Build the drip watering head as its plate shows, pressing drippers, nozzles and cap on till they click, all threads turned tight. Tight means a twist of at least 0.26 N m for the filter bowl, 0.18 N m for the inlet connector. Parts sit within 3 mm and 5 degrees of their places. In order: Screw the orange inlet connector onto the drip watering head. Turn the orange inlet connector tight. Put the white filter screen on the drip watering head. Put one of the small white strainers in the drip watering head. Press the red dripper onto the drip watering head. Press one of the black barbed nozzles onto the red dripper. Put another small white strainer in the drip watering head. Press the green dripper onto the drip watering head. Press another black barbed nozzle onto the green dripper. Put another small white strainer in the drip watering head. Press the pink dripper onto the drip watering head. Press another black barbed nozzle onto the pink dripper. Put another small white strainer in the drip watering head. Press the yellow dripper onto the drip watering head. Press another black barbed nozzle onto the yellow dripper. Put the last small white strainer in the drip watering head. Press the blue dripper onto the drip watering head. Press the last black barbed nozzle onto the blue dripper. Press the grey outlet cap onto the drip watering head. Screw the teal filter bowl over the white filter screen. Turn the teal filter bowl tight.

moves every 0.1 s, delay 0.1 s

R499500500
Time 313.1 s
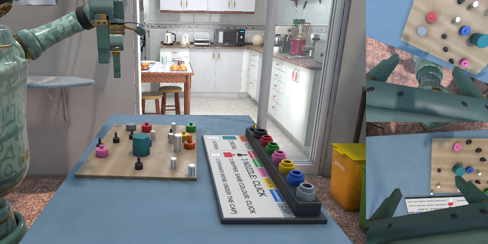C518 R460523428500600500479500598110e433491365 L447545517500600500520500402110e406498576

B501500504
L499499500 B502501516
B505502532
R500499502 B507503547
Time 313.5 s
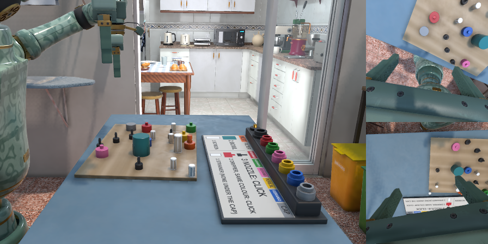C518 R462524431500600500476500597110e435491366 L445545520500600500523501403110e404498577

B509504558
B510505567
B511505572
B511505573
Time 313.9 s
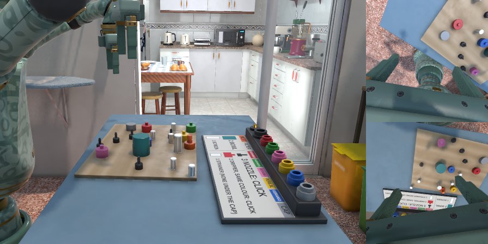C518 R469524455500600500459500591110e453491385 L437545539500600500540500408110e388498588

B511504569
B510504562
B508504551
B506503538
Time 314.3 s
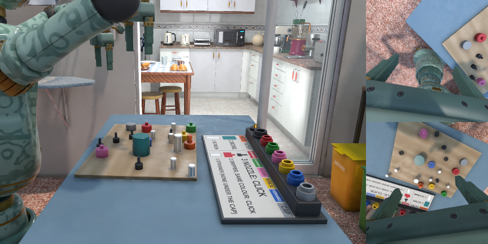C518 R472524482500600499442500582110e470491411 L424545559500600500557500418110e366498597

B503501523
hold
B500500501
B501500501
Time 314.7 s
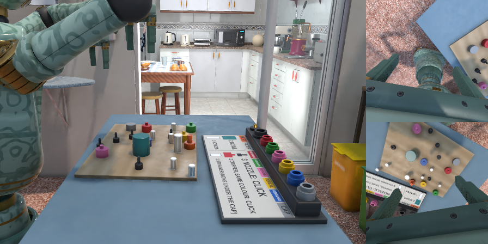C518 R471523490500600499438501578110e475491422 L419545564500600500562500421110e356498599

B501500504
B501501506
B501501507
R499499499 B501501509
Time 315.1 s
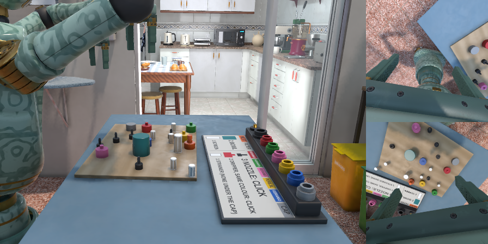C518 R471524492500600500437500577110e476491423 L418545565500600500563500422110e355498599

B501500510
B502500511
B502501512
B502501514
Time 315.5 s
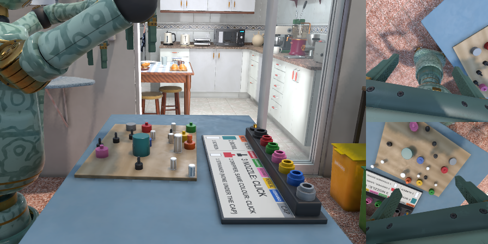C518 R471523496500600500434500575110e478491427 L416545567500600500565500424110e352498600

L499500500 B502501515
B503501516
B503501516
B503501517
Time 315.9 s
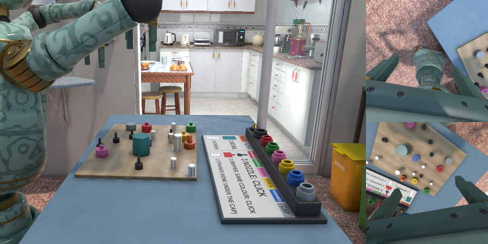C518 R470523502500600500431500572110e480491434 L412545571500600500568500427110e347498600

B502501517
B503501518
B503501518
B503501518
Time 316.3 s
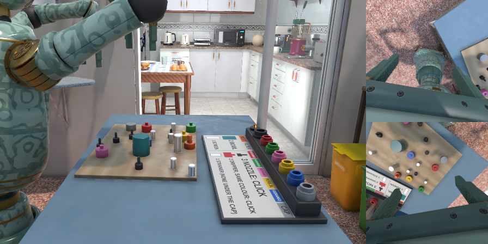C518 R469523509500600500427500569110e482491441 L407545575500600500572500431110e341498601

B502501518
B503501518
B503501517
B503501517
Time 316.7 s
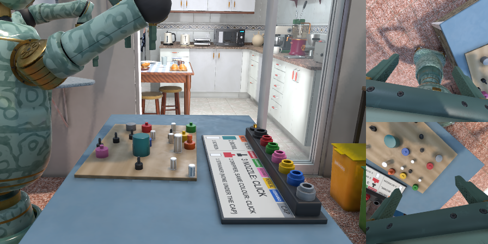C518 R467523516500600500424500565110e484491449 L402545579500600500576500435110e335498601

B502501516
B502501516
B502501515
B502501514
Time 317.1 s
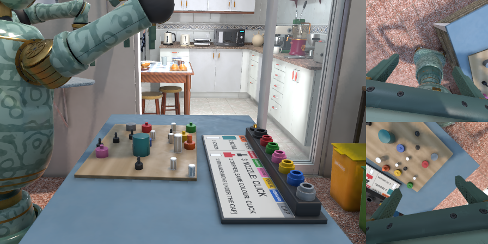C518 R465523523500600500421500561110e486491457 L397545582500600500579500438110e329498601

B502501513
B502501512
B502501510
B502500509
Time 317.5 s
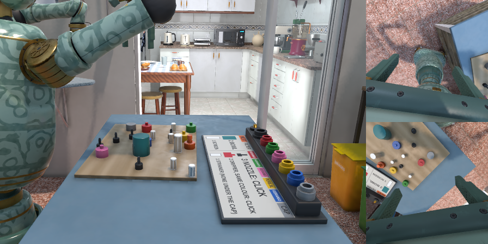C518 R464523528500600500419500558110e486491463 L394545584500600500581500441110e324498601

B501500508
B501500506
B501501504
B501500503
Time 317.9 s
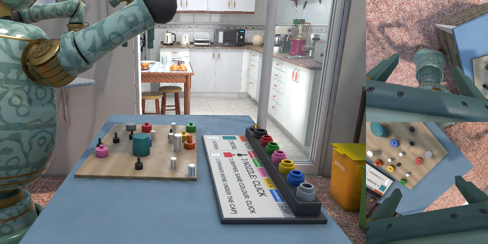C518 R463523530500600500417500556110e487491466 L392545585500600500582500443110e321498601

hold
hold
hold
hold
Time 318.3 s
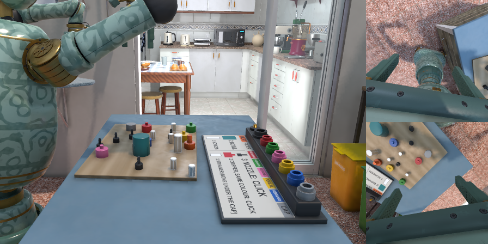C518 R463523531500600500417500556110e487491467 L391545586500600500582500443110e321498601

hold
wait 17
B499500507
B497499521
B494499539
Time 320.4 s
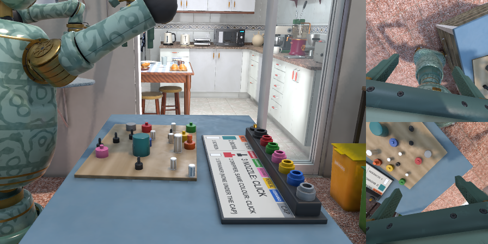C518 R463523532500600500417500556110e487491468 L391545586500600500583500444110e320498600

B491498553
B490498561
B490498562
B492498556
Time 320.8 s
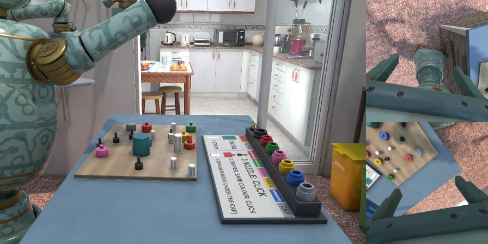C518 R452523543500600500410500543110e486491483 L373545586500600500590500456110e302498591

B493498544
B496499526
hold
hold
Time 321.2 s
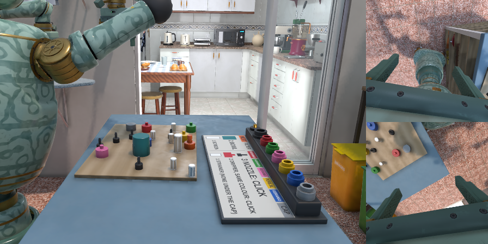C518 R442523552500600500405501531110e483491498 L358545585500600500595500468110e286498580

hold
hold
hold
R500505499500504500490
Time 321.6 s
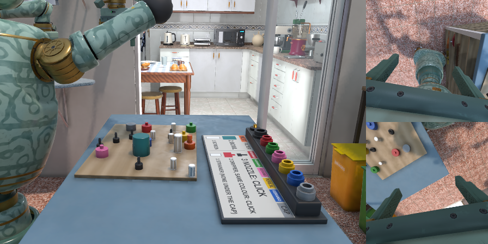C518 R442523552500600500405500531110e483491498 L358545585500600500595500468110e286498580

R501510500500508500500
R507510500500512500500
R513508499500516500500
R520507498500518500500
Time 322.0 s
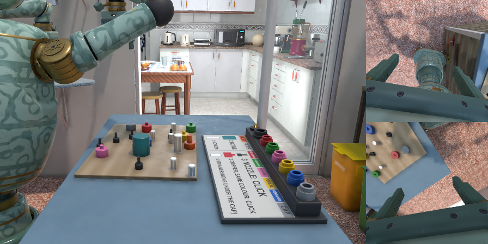C518 R443527552500600500409500541100e484493497 L358545585500600500595500468110e286498580

R526506498500518500500
R532506497500518500500
R536507496500518500500
R540508495500518500500
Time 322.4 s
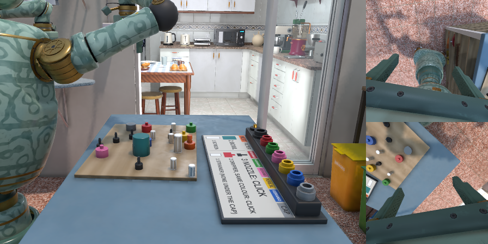C518 R454530552500600499423500563100e488497492 L358545585500600500595500468110e286498580

R543509494500517499500
R546510492500517499500
R547510490500518499500
R548511487500518500500
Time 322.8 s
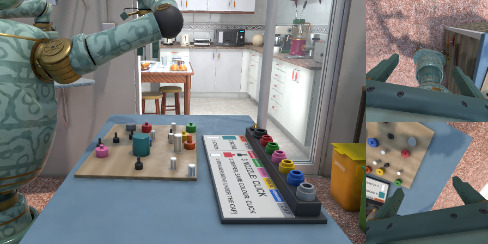C518 R472534549500600499442500581100e492502484 L358545585500600500595500468110e286498580

R547511486500518500500
R547511484500518499500
R546511483500518499500
R545512481500517499500
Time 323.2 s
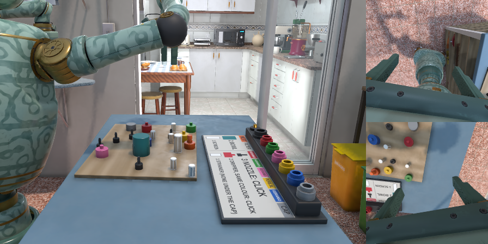C518 R492539544499600499465500594100e494507476 L358545585500600500595500468110e286498580

R545512478500517499500
R544512476500518499500
R542512474500518499500
R540512472500518499500
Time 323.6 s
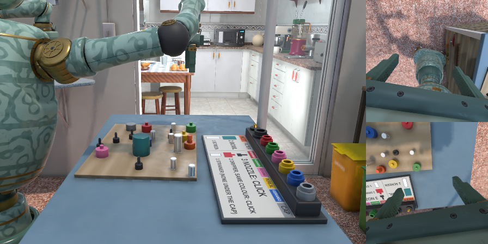C518 R511544535499600500491500600100e496513469 L358545585500600500595500468110e286498580

R538511470500518499500
R537512468500518499500
R536512466500517500500
R533512464500517500500
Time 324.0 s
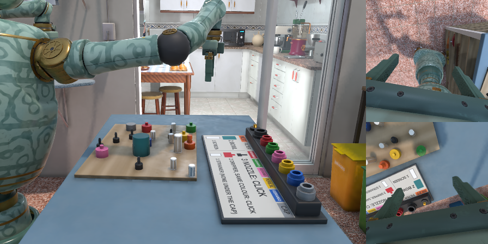C518 R528550522500600500518500598100e496518462 L358545585500600500595500468110e286498580

R531512462500518499500
R529512460500518499500
R528511459500518499500
R526511458500518499500
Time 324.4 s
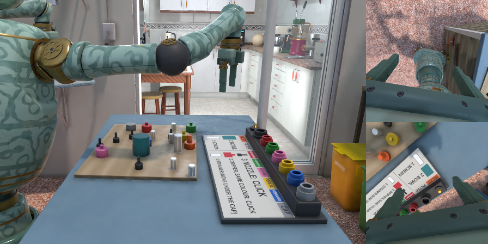C518 R542555506499600500542500591100e495524456 L358545585500600500595500468110e286498580

R524511457500518499500
R521511456500517500500e497507488 Le500500499
R520511454499517500500e497504488
R518511453499518499500e496502488 Le500499499
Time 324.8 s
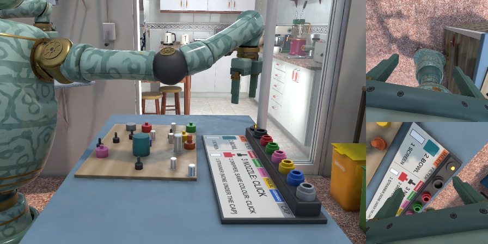C518 R552561488499600501565500576100e494529451 L358545585500600500595500468110e286498580

R517511454500518499500e496501488 Le500499499
R514511455500518499500e496499490 Le500499499
R512511456500518499500e497498491 Le500499499
R510510460500518499500e498497493 Le500499499
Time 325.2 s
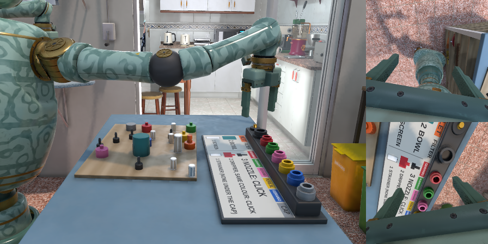C518 R559566468499600500582500557100e493529446 L358545585500600500595500468110e286497580

R508510464499517500500e499497497
R507510469499517500500e499497498 Le500499499
R505510473500518500500e499497498 Le500504501
R504511477500518500500e498498500
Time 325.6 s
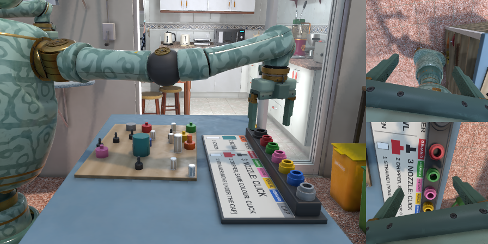C518 R563570453500600500594500533100e492528445 L358545585500600500595500468110e286497579

R503511481500517499500e500499498
R502510487500514499500
R501509491500510500500
R501505497500505500500
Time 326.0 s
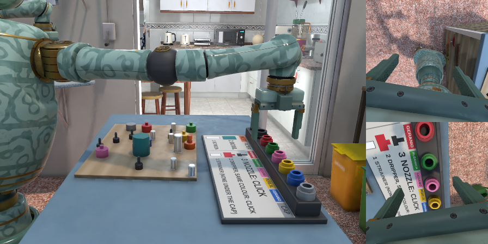C518 R564575444500600500600500509100e492528444 L358545585500600500595500468110e286498580

hold
hold
hold
hold
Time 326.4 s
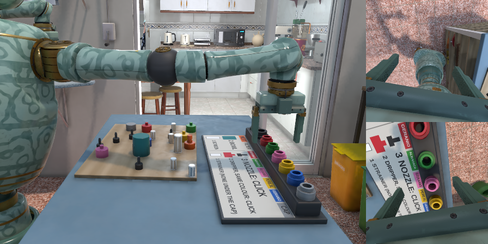C518 R564576444500600500600500505100e492528445 L358545585500600500595500468110e286498580

R499507498500501500500
R498515496
R497520493
R497523493
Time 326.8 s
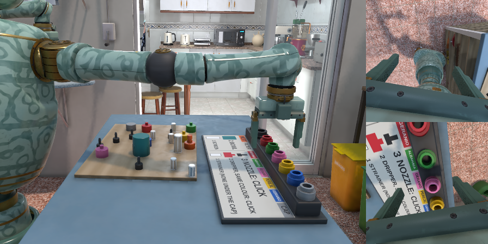C518 R564581443500600500600500504100e492529443 L358545585500600500595500468110e286498580

R497523493
R497520495
R498516495
R498511496
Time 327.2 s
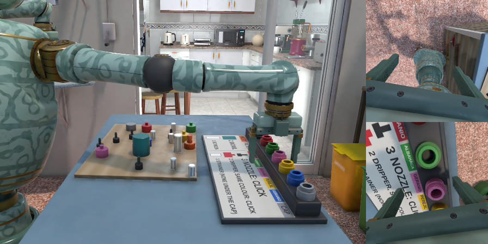C518 R563590440500600500600500504100e490532440 L358545585500600500595500468110e286498580

R496506498
R493502499
R492499499
R493498499
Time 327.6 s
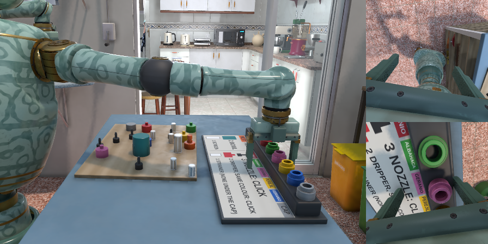C518 R561593439500600500600500504100e489533437 L358545585500600500595500468110e286498580

R492499499
R490498499
R488498499500500501500e493504489
R488498500e495505491
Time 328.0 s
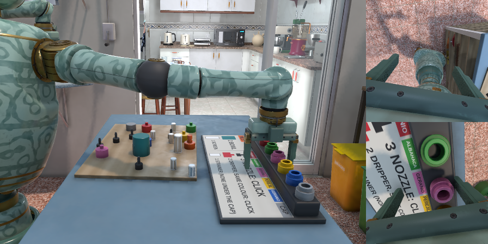C518 R560593439501600500600499504102e487533433 L359545585499600500595501468110e286498580

R488498500
R488498499
R489497499
R489497499
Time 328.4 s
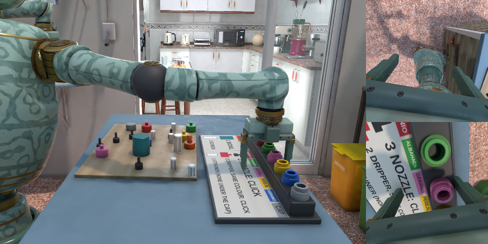C518 R557593439501600500600499504102e485535430 L359545585499600500595501468110e286498580

hold
hold
R497497500
R500497500
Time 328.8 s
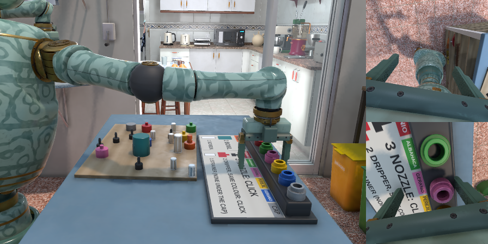C518 R556593439500600500600500504101e484535429 L358545585499600500595500468110e286498580

R501498500
hold
hold
hold
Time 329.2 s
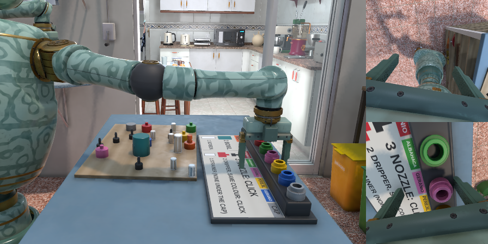C518 R556593439500600500600500504100e484534430 L358545585500600500595500468110e286498580

hold
R500489500
R499479500
R497470502
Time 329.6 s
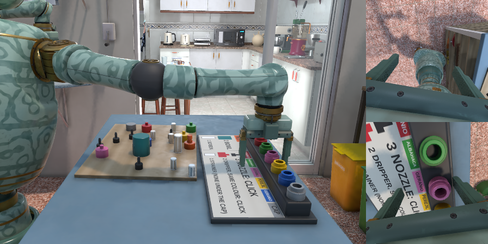C518 R556590439500600500600500504100e484534430 L358545585500600500595500468110e286498580

R494466505
R483470516e491493487
R472478526500500500460e486499481
R465486532500500500460e484501480
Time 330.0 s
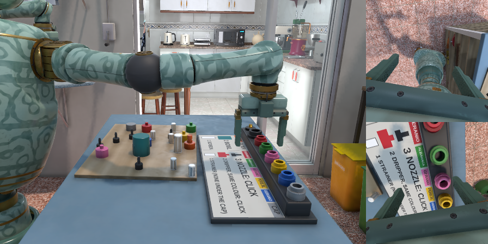C518 R551577444500600500600500504100e482529427 L358545585500600500595500468110e286498580

R463492534500500501460e486502484
R462496536500500501488e489505488
R462497536e492507492
R461498535e495506495
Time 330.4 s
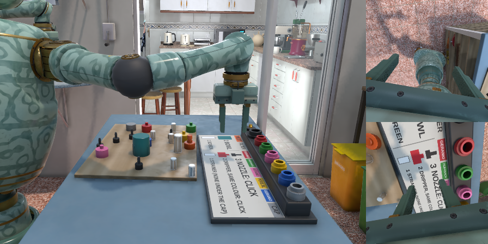C518 R536574458501600500600499504049e477530419 L358545585500600500595500468110e286498580

R461499536e498505498
R462500536e500506500
R462503535e503508504
R467506531e503509504
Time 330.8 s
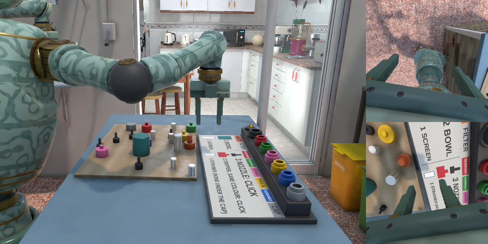C518 R520574473501600500600499504049e475533418 L358545585500600500595500468110e286498580

R472508526e504508505
R480510518e503508504
R488512510500500501500
R495508504
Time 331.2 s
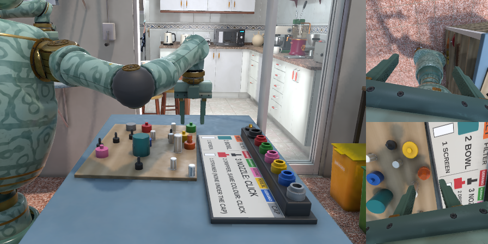C518 R510578482501600500600499504049e476536420 L358545585500600500595500468110e286498580

hold
R499500500
hold
R500501500
R500508500
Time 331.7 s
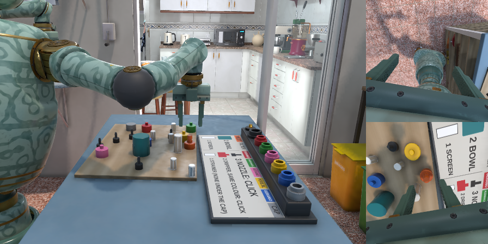C518 R509579483500600500600500504049e477537420 L358545585500600500595500468110e286498580

R499516500
R498524500
R498527500e497512498
R499525500e497512499 Le500500500
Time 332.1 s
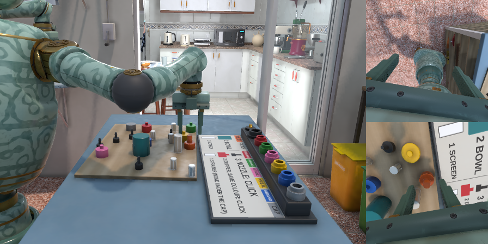C518 R509587483500600500600500504049e476539420 L358545585500600500595500468110e286498580

R500521500500500500495e498508500
R499515499e498507500
R499510499e498505499
R500505500e499502499
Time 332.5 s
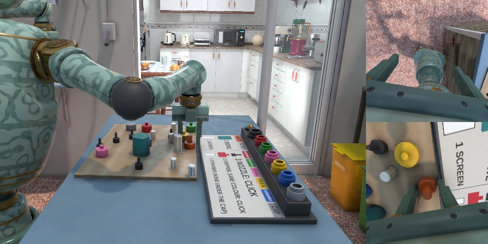C518 R508595483500600500600500504044e475543420 L358545585500600500595500468110e286498580

hold
hold
R499499500500500500483
hold
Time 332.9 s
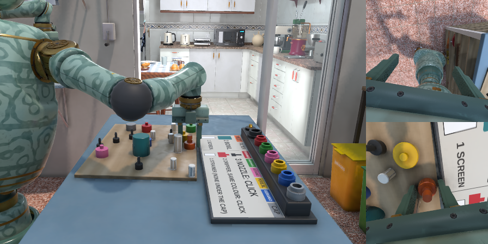C518 R509596483500600500600500504041e475543420 L358545585500600500595500468110e286498580

hold
hold
R500500500500500500493
R500500500500500500504
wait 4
R501490500501496500500
R504480501501492500500
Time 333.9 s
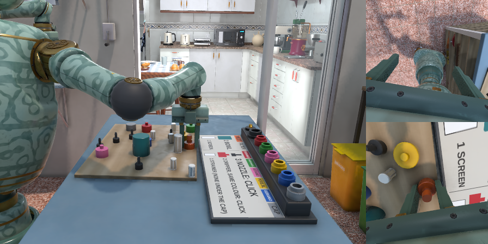C518 R508596483500600499600500504033e475543420 L358545585500600500595500468110e286498580

R510472504500487500500
R519468507499483500500
R529469512500482500500e519483520
R536471515500482500500e522486527
